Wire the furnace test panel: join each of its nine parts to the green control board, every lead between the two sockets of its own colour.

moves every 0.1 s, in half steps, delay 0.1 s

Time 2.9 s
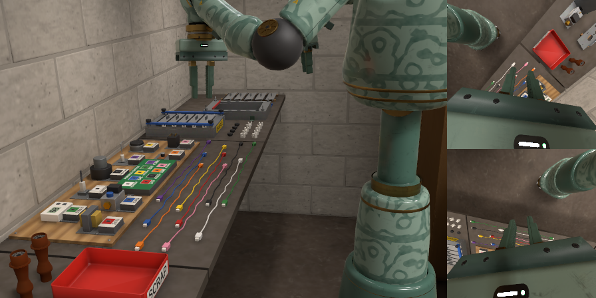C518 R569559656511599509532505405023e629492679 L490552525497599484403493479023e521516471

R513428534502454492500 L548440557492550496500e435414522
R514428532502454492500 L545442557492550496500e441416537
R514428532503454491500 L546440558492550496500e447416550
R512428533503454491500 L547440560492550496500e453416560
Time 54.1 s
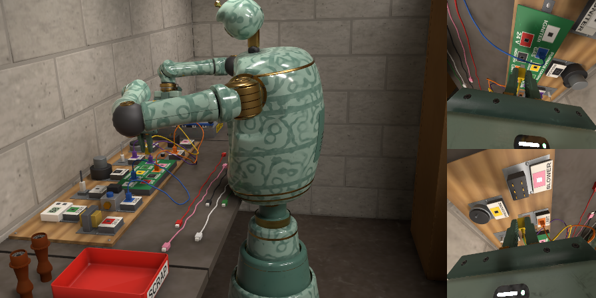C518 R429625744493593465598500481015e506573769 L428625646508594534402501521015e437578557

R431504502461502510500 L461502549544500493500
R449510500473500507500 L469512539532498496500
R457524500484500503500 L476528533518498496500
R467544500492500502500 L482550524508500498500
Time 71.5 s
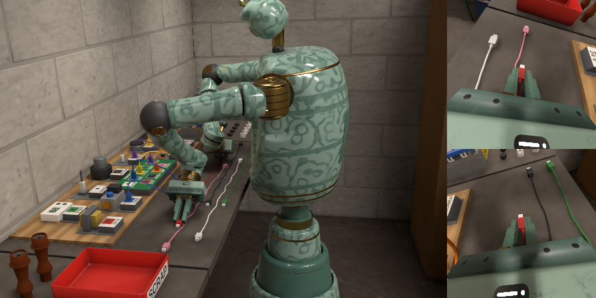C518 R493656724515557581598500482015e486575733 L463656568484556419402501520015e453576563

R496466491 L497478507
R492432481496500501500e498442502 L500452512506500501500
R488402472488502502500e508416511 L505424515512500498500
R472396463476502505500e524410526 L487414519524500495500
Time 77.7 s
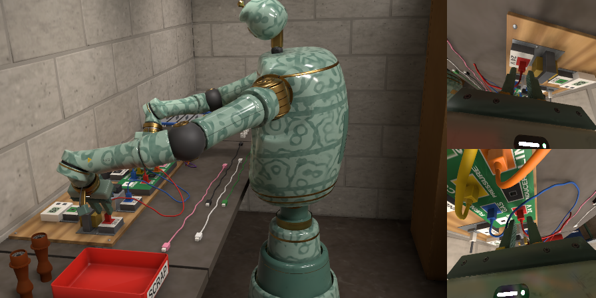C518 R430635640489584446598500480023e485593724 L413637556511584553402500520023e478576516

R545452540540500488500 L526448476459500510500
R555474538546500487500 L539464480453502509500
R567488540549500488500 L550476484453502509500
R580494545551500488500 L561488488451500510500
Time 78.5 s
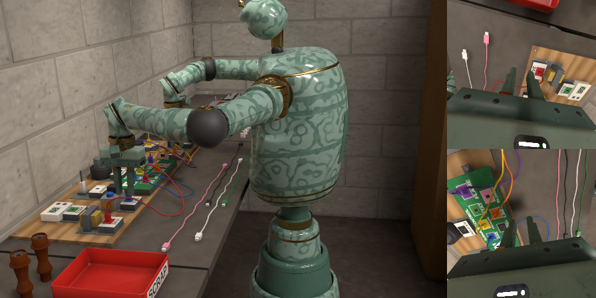C518 R456625659502600506598499478023e481565724 L432625548497600492402499522023e490568507

R594498550550500486500 L556502495451500510500
R590498551552502485500 L529504500451500508500
R583500547552502485500 L503510505451500508500
R571508539551502488500 L497520505451500510500
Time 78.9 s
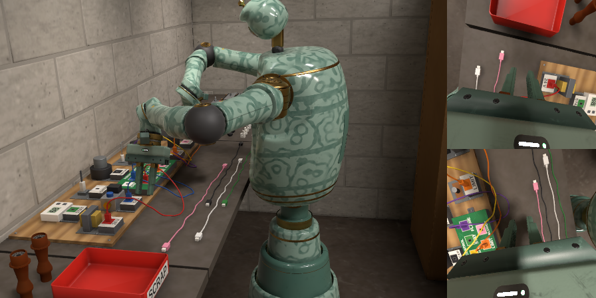C518 R478625671512588546597499477023e479549711 L443625547488587452403499523023e482566512

R562518534551500488500 L507530503451500510500
R546530525545500489500 L520538500457500509500
R530540516537502491500 L532542498465500509500
R518550509525502493500e488554449 L542548494477500507500
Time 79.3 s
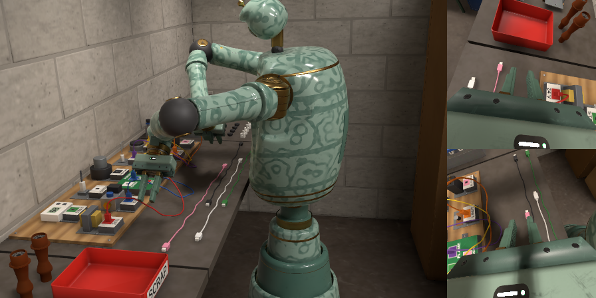C518 R490630678518565573597500476023e477550693 L446633547482565426403500524023e468565526

R511558506513500495500e490560471 L549554490486500503500
R507562503506500499500e493558485 L553556489
R504562499 L551554492
R502546500 L537540493
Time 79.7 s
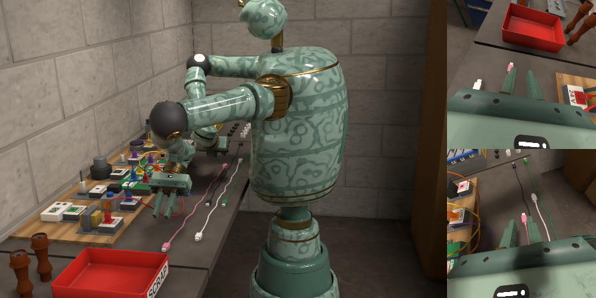C518 R492642679520557579597499475023e475560688 L455643545480557420403500524023e465570530

R500526502e498532511 L522522496
R500510500 L510508500
L504502501
R502500500
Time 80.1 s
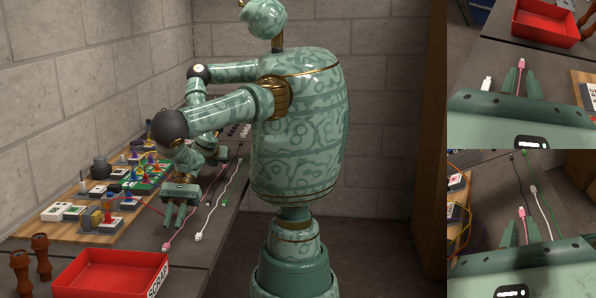C518 R492649679520558579597500475023e475568689 L460649545481557420403500524023e465574530

hold
hold
hold
R505506515500498500500 L497506484
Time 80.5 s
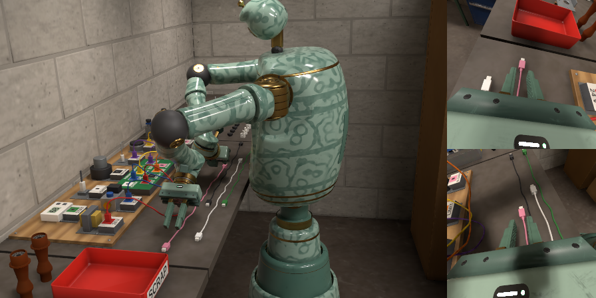C518 R492649679520558579597500476023e475568689 L461649544481557420403500524023e465574530

R508512529500496500500 L492514471
R511518536 L491520465500498500500
R512522538502498500500 L491522463
R508524531 L492522469
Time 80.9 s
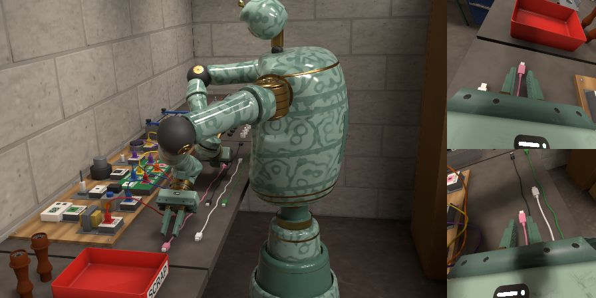C518 R494653686519557580597500478023e475571694 L458653537482557420403501523023e471578523

R506522521 L496522478
R504516511 L498518490
R501512504 L500512498
hold
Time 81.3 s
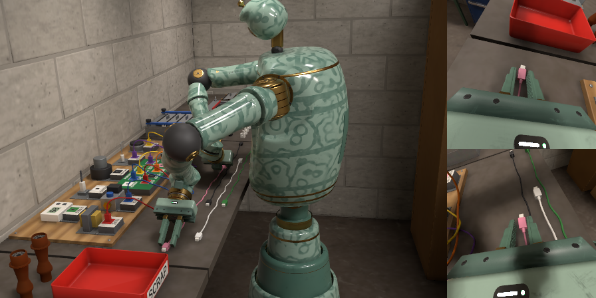C518 R495656689519557580597499478023e475573696 L458657534482557420403500523023e473580521

hold
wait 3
R500508502498500502477 L500502502500500502477
hold
L500502502502500500500
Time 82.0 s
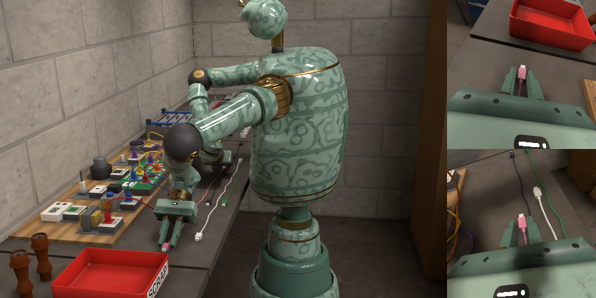C518 R495656689519556580597498478015e475574695 L459657534482557420403501522015e473581522

L496502501
R496498501 L497488505
R495480495e499484504 L498466509
R496458491496498503500 L484438520
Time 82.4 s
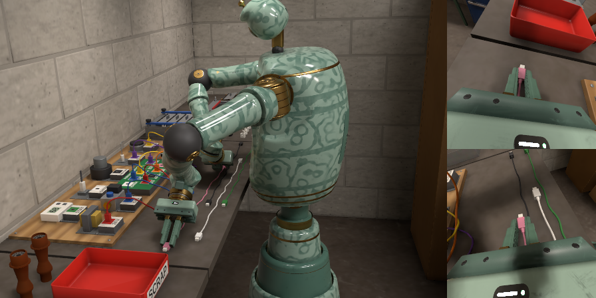C518 R495655689519557580597499478015e475572696 L458655535481557420403500523015e473579521

R497436486496500503500 L459414531502500500500
R495424487488500502500 L446404544510498498500
R490420492476500505500e512426559 L446406556524498495500
R484424503465500507500 L460418573535500491500
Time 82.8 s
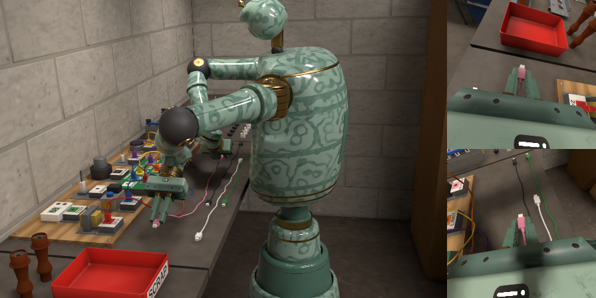C518 R493641686517563576598500479015e476557702 L448637543482563424403500522015e472566522

R477434519457502509500 L480438586543500489500
R461446538453500509500 L498460600547500491500
R438460557451500510500 L513482614549500490500
R433476571453500511500e599538660 L525496624547500491500
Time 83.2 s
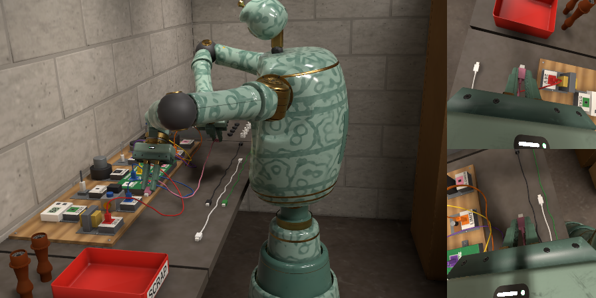C518 R486627691512586550598499479015e489551735 L445625563488585449402499522015e470561524

R446490578457500511500 L531502633545500489500e472518532
R467498578461500510500 L525504636543500489500
R480500573461500510500 L509504637543500491500
R482502571464500511500 L493504636541500492500
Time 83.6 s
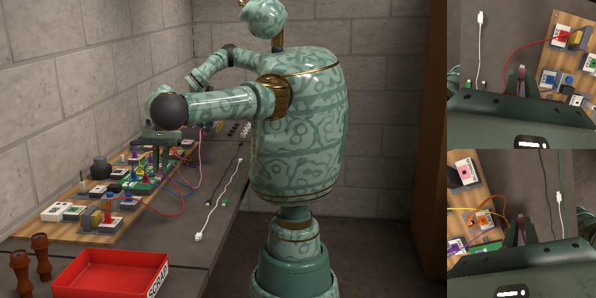C518 R476625706507597523598498479015e507560756 L450625588494597475402500522015e465564531

R470502575464500511500 L485504638539500490500
R460500577463500509500 L479504637539500492500
R458500576463498509500 L479504637539500492500
R458500574464498511500 L478502635541500492500
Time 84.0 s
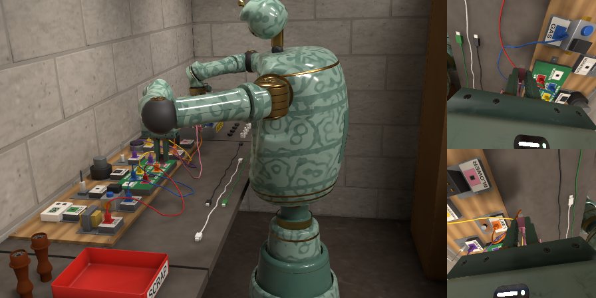C518 R468625724500600490598498479015e532569768 L446625622502600508402500522015e456572548

R458500574464500511500 L478502635541498492500
R459500571461500510500 L478504635541498492500
R461500569459500510500 L479506629544498493500
R465500560464500511500 L483504609542498494500
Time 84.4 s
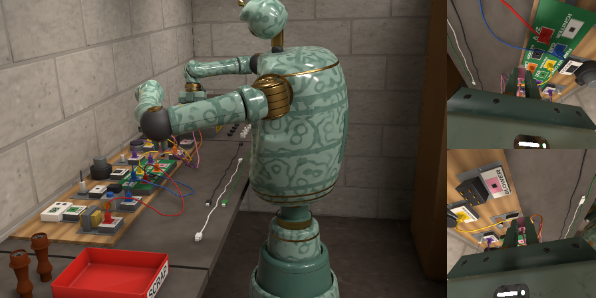C518 R460625738494594465598499480015e535571769 L442625648508594533402501521015e454580560

R474500542473500509500 L488504582531498494500
R482514530483500506500 L490516563520498496500
R484540532 L490538563512500500500
R487558525498500500500 L492558553
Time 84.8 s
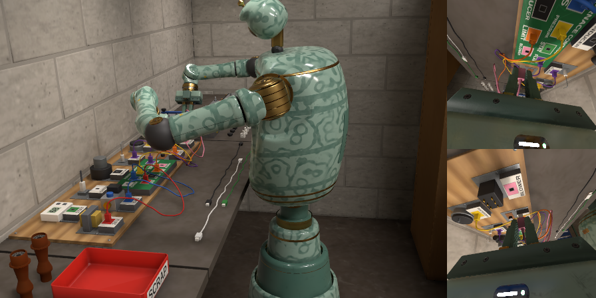C518 R453628749489582444598500480015e530576768 L438627669512583555402500521015e455591573

R493562514 L495572527
R500550502 L499566504
R502530498 L504548497
R502514500 L504526497
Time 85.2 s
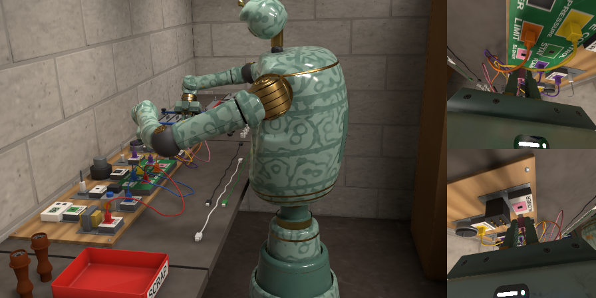C518 R452640752489582444598500480015e527580766 L437640675512582556402500521015e458598577

hold
hold
hold
hold
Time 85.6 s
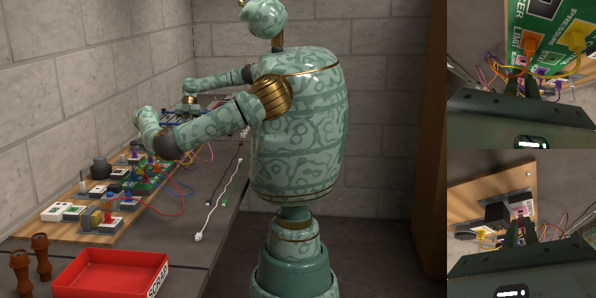C518 R452641752489582444598500480015e527580766 L437642675511582556402500521015e458599577

hold
hold
R500508498 L498510498500498498500
R499516496 L498518498
R499514496 L500516500
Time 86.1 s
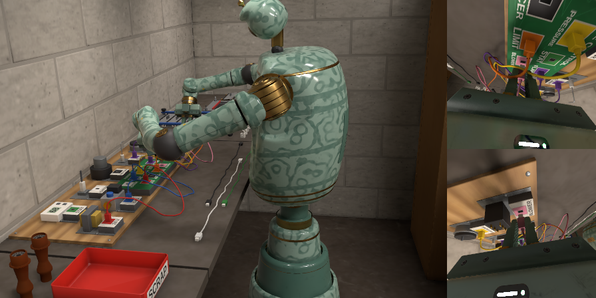C518 R452642752489582444598500480015e527581766 L437644675512582556402501520015e458600577

R501508496 L500508502
R500506492 L501506506
R498506490 L504506509
R499506496 L503506505
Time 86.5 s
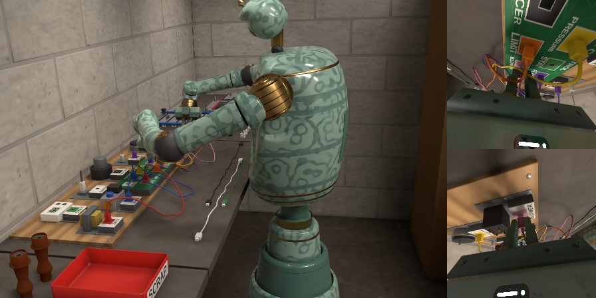C518 R451644751489582444598500480015e527582765 L437646676512582556402500520015e459601579

R500506500 L500508498
R500512498 L500512498
R500520498 L500520500
R500528498 L500530500
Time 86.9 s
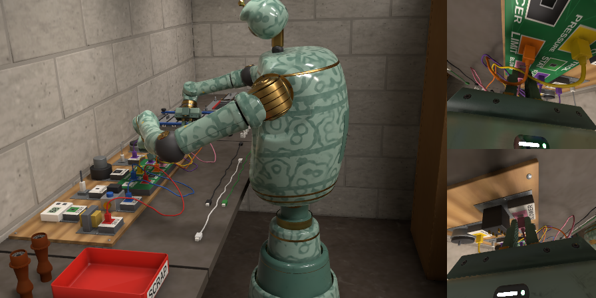C518 R451645751488582444598500480015e526583765 L437646676512581557402500520015e459601578

R500534498 L500536500
R500530498 L500536500
R500524498 L500526500
R500512498 L500512500
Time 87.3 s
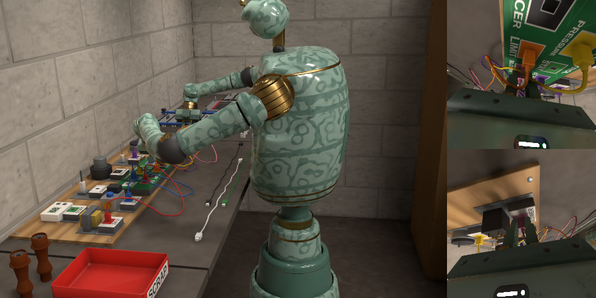C518 R451647751488581443598501480015e526584765 L437648676511581558402500519015e460602579

R500498498 L500500500
R500494498 L500496500
hold
hold
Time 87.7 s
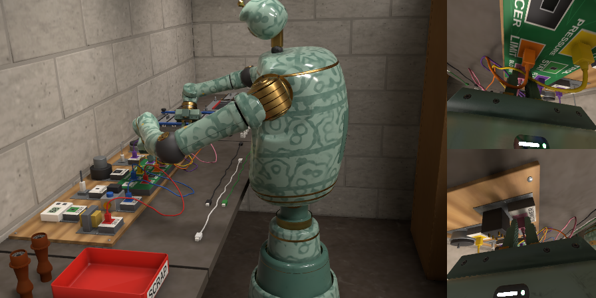C518 R451647751489582444598500480015e526583765 L437648676512582556402501520015e459602579

hold
hold
R500498498498500500510e500494500 L502498498502500502510
R500502498498500500508e494494499 L500500498502500502508
R502504500 L500502498500500500500
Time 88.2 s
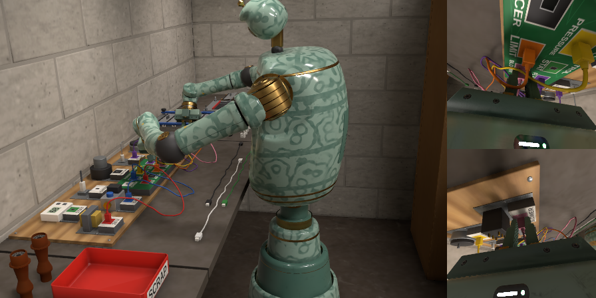C518 R451647751489582444598500480023e526582765 L437648676511582556402500520024e459602578

R502500502 L502498498
R506480509 L500478490
R507456517 L498450480
R513432524506500499500 L502424467494500501500
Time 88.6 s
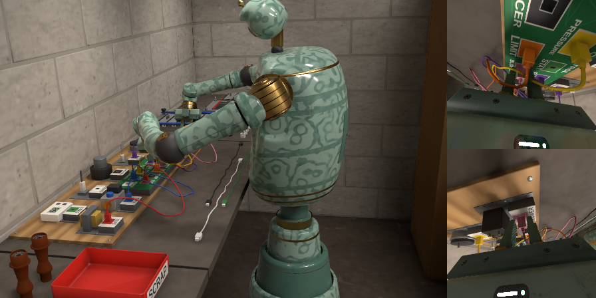C518 R451645751489582443598500480023e526581765 L436646675511582556402500520023e459601577

R518418527514500497500 L505410454486500501500
R529428523529500494500 L518424449470498504500
R541448512541500490500 L530448447456498507500
R555468501547500489500 L543472442451498508500
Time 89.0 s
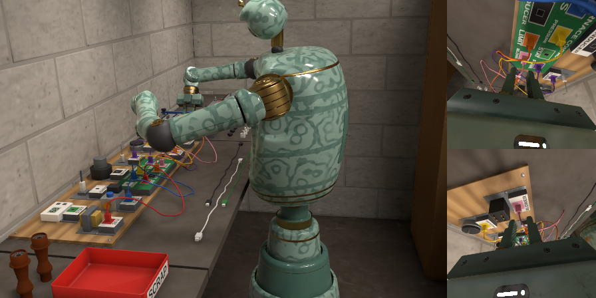C518 R457628757491590458598500480023e535572769 L439628664509590542402501519023e453583572

R564486493548500486500 L553488438448498506500
R573494487548500486500 L563496430448498506500
R582498483549500488500 L570498423449498508500
R588500480549500488500 L574500420449498508500
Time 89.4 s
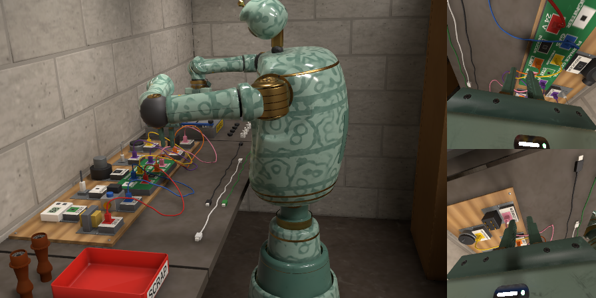C518 R471625756499600494598500479023e546569771 L451625650502600506401501517023e451567575

R584500481550500486500 L577500417446498507500
R563502487550500484500 L575500418446498507500
R536502495548500484500 L574500420446498507500
R512504498548500486500e433496491 L570500423446498507500
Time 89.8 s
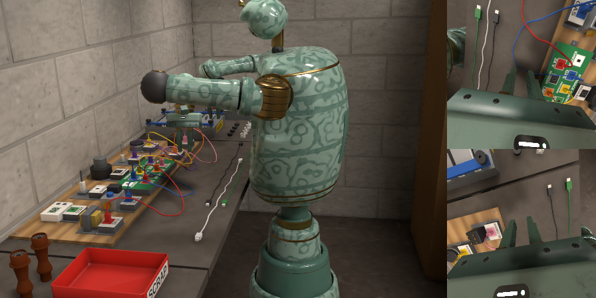C518 R486625754507594532598500479023e545569771 L467625633496595468401501515023e453552584

R498508500550500486500e416490486 L565502428446498507500
R502516500550500486500 L557512440446496507500
R512530498549500488500 L547524450449496508500
R525538495541500490500e418486469 L532534465456498507500
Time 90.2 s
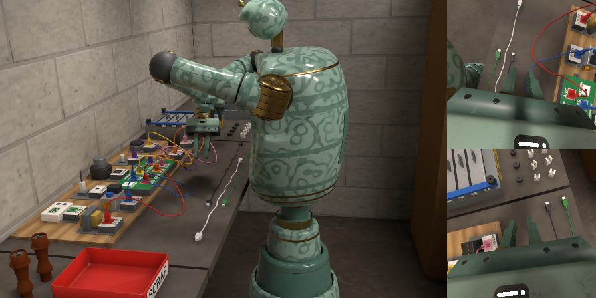C518 R487627753514578561598499479023e531567768 L479626619493578438401501514023e458546597

R541542492533502493500 L520542480466500505500
R559548488522502496500 L514556487480498504500e506564542
R571556486512500498500 L509564492490500502500e493582514
R573556485 L504564497496500501500e493576504
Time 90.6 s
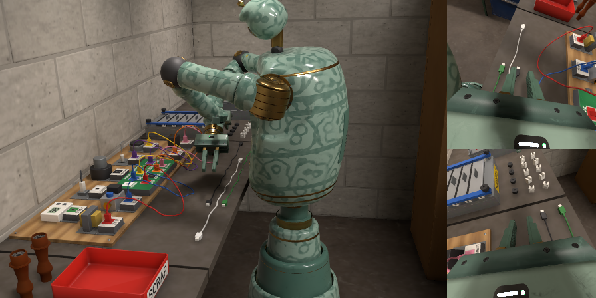C518 R497638752517558579598500478023e516569762 L484638614490558419401500512023e461559612

R565550487 L502558498e496566499
R547534491500502498500 L502540500e494552491
R529520492 L500522500e493534487
R511508496 L500510500
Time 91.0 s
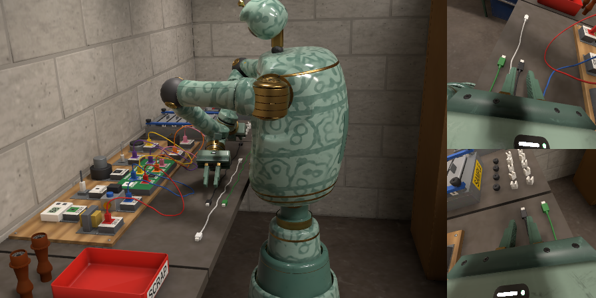C518 R508647750518557580598500478023e517574762 L485648614490557418401500512023e461569612

hold
R502500500
L500498500
hold
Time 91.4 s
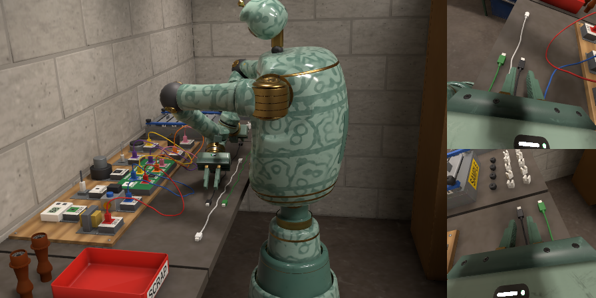C518 R510649749518557580598500478023e517575762 L485649614490557419401500512023e460571611

hold
hold
R503506516500498500500 L499506486500504500500
R504514532500496500500 L498512470500508500500
R506520538500496502500 L498518462500510500500
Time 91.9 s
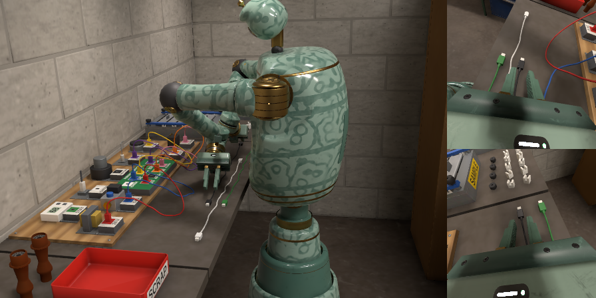C518 R510649750518557580598500479023e519576763 L484650612489557419401500514023e460572610

R506522540500496502500 L496524460500508500500
R505522534500496500500 L496524468
R505522524 L496520478
R502516512 L500516490
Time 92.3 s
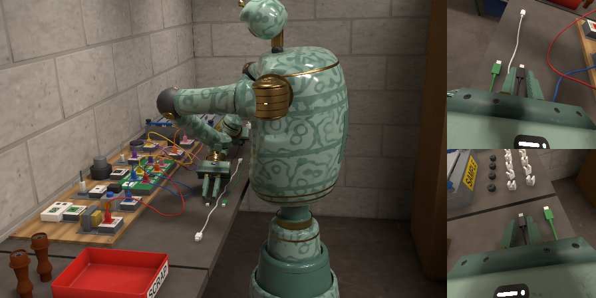C518 R511655759516557580598500481023e530580767 L483655604485557420402500519023e458576605

R500510502 L499512496
R502506498 L500506500
L500504500500502500500
hold
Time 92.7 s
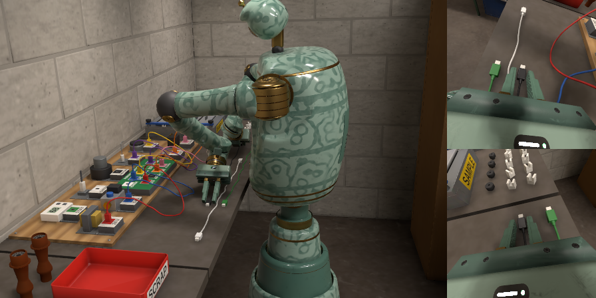C518 R511656760515557581598500481023e530581767 L483657603485557419402500519023e458577605

hold
hold
R500504498498500500477 L500504500502498500477
Le498508492
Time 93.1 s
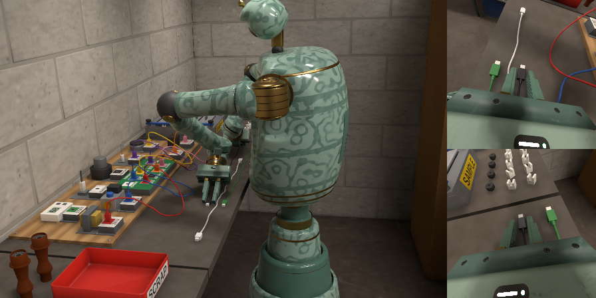C518 R511656760515557581598501481015e529581767 L484657603485557419402501519015e458577605

hold
hold
R489494498 L496498501
R469476498 L497488505
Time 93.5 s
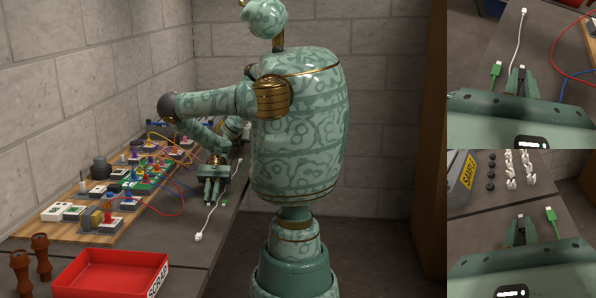C518 R510656760515557581598500482015e529580767 L484657603485557419402501519015e458578604

R446446497498500500500 L500468508
R427418492498500500500 L504450509
R417406484490500502500 L503438514508500498500e494446491
R415404472476502505500 L502432518520500496500e484440462
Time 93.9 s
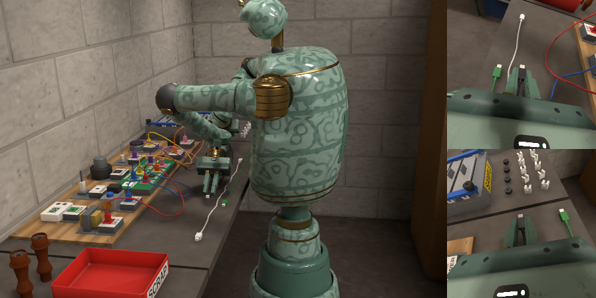C518 R498643759515559579598500482015e526574767 L484649605485558420402500519015e458572605

R426414456463502507500 L496430521531500494500e482438442
R443434438455500511500 L487432527541500492500e479446416
R457460419451500512500 L480440533545500491500e480466402
R466484401449500510500 L471452537547500491500
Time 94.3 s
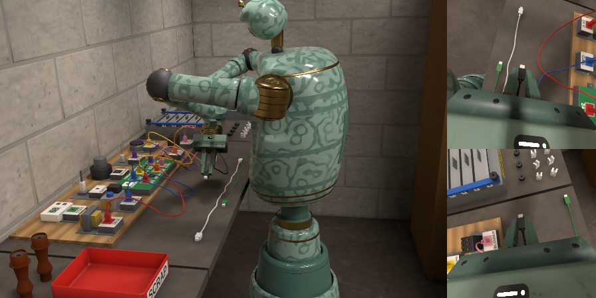C518 R483626748511580559598501481015e526565767 L482634611488578439402500519015e454559593

R461496387449500510500 L461462540547500491500
R451502379451500510500 L455470542545500491500
R434504383455502511500 L453480540541500492500
R409504394457502511500 L453490538539502492500
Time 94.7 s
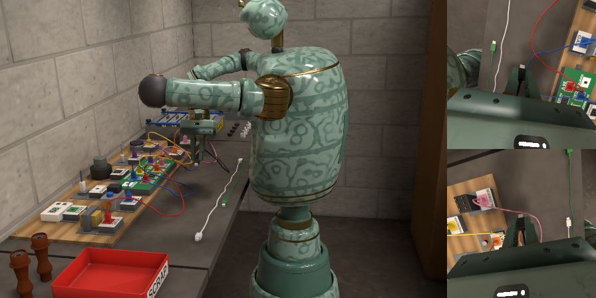C518 R472625720504598522598500481015e517565763 L472626621496596473402501519015e452561568

R395502403459500510500 L457496537538502494500
R391504406461500510500 L454498536536500495500e509562451
R394504407461500510500e440542453 L456500535535500493500
R393504405459502510500 L456502535537500493500
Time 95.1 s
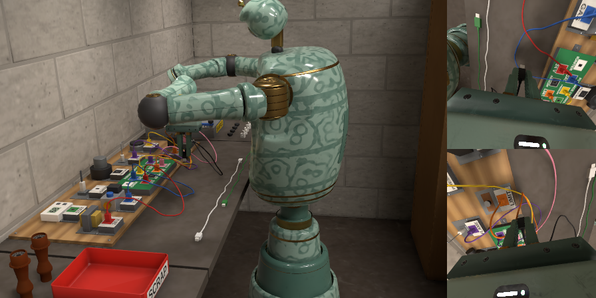C518 R448624698499600492598500481015e502572753 L462625629501600500402501520015e453574557

R392506408459502510500 L456502535538500494500
R389506406460502512500 L453500538540500494500
R394506407458502513500 L453500538541500492500
R399506412455502511500 L453502540545500491500
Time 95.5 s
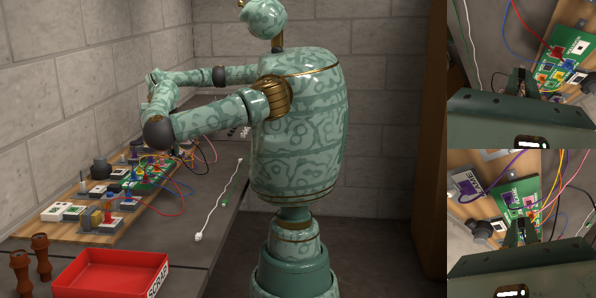C518 R425624677493592461598500481015e490581738 L451625637507595529402501520015e457586551

R411510422461502510500 L455508538545500493500
R426520435479502506500 L462516532540500494500
R451520457493502504500 L474516524527500494500
R480512480498502502500 L490510512514500497500
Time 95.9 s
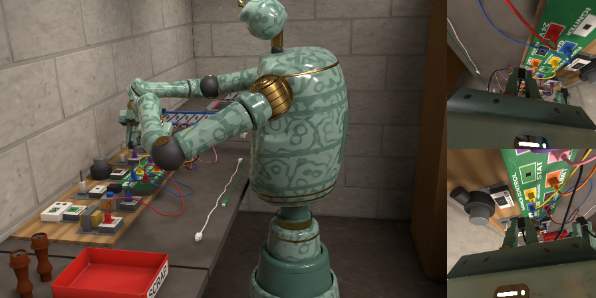C518 R409627663489582444598500481015e482586722 L442628644512583554402501520015e462598549

hold
hold
hold
hold
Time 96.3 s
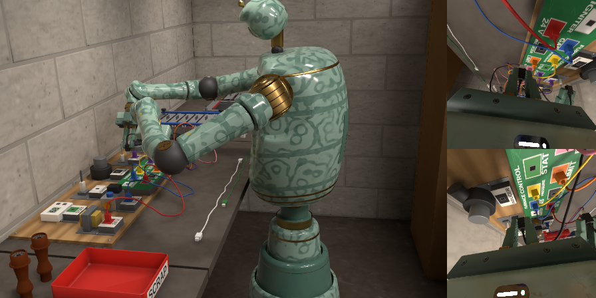C518 R408627662488582444598500480015e482586721 L442628644512582556402500520015e462599549

R502502500 L500498500
R502504500
hold
R502500500 L502500500
